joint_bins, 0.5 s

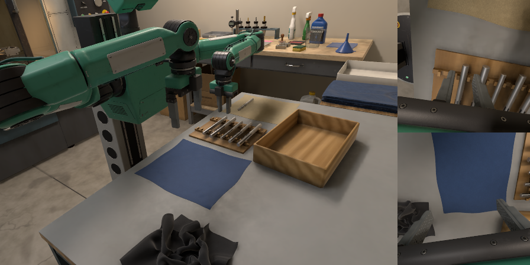R joints 118 57 -94 124 -67 97 -112, 439 -243 217, 0 0 -100, 0 100 0, 110. L joints 94 43 -92 136 92 -89 -4, 380 138 65, 1 0 -100, 99 -13 1, 30. Torso joints 502. Base. Camera 799 -794 514, -45 76 -48, 87 48 -6

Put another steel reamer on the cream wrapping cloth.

129 128 128 128 129 128 128 255 123 87 127 114 122 130 154 77 127 128 128 128
